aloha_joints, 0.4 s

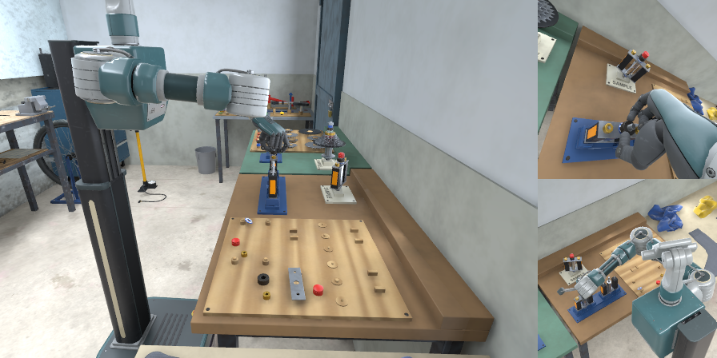R joints 84 -1 -98 101 52 -105 123, 449 151 114, 0 0 -100, 93 -38 1, 10, tips 18 29 106, 18 64 108, 7 45 62, -10 42 56, -22 42 51. Torso joints 733. Base. Camera 498 -869 440, -6 92 -38, 100 7 1
[1.470, -0.024, -1.708, 1.768, 0.907, -1.840, 2.151, 0.11, 0.018, 0.029, 0.106, 0.018, 0.064, 0.108, 0.007, 0.045, 0.062, -0.010, 0.042, 0.056, -0.022, 0.042, 0.051, 0.733, 0.000, 0.000, 0.000]

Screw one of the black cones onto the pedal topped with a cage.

[1.569, 0.240, -1.798, 1.958, 0.835, -1.177, 1.381, 0.15, 0.017, 0.026, 0.106, 0.017, 0.066, 0.108, 0.007, 0.044, 0.063, -0.010, 0.042, 0.056, -0.022, 0.042, 0.051, 0.733, 0.000, 0.000, 0.000]
